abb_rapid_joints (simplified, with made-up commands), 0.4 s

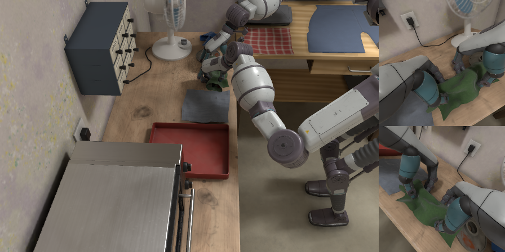R joints 72 63 -58 113 57 -52 33, 690 -243 842, -4 15 -99, 95 33 1, 53, tips 23 25 153, 30 102 155, 6 95 154. L joints 79 22 -66 106 29 -78 71, 698 -138 851, -5 -27 -96, -99 11 2, 35, tips 22 -28 153, 30 -81 154, 6 -86 155. Torso joints 437. Base. Camera 677 1075 1855, 8 -67 -74, -100 -7 -4
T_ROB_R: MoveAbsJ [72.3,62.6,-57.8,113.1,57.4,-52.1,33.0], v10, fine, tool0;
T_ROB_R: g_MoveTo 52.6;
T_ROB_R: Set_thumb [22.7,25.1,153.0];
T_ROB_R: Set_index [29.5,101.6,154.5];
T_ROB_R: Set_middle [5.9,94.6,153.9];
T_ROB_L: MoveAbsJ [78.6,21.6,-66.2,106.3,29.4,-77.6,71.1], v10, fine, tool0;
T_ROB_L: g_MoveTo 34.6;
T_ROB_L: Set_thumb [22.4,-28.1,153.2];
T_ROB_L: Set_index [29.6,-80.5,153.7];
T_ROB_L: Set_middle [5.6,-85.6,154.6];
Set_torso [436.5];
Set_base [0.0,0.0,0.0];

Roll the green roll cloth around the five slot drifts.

T_ROB_R: MoveAbsJ [72.3,62.5,-57.9,112.9,57.6,-52.0,32.5], v10, fine, tool0;
T_ROB_R: g_MoveTo 35.8;
T_ROB_R: Set_thumb [22.2,38.5,150.3];
T_ROB_R: Set_index [29.6,92.9,153.9];
T_ROB_R: Set_middle [6.1,90.5,153.4];
T_ROB_L: MoveAbsJ [78.7,21.4,-66.8,105.8,29.2,-76.8,69.9], v10, fine, tool0;
T_ROB_L: g_MoveTo 71.2;
T_ROB_L: Set_thumb [21.3,-8.2,153.2];
T_ROB_L: Set_index [29.8,-108.0,154.8];
T_ROB_L: Set_middle [5.5,-101.6,154.6];
Set_base [0.1,0.0,0.0];
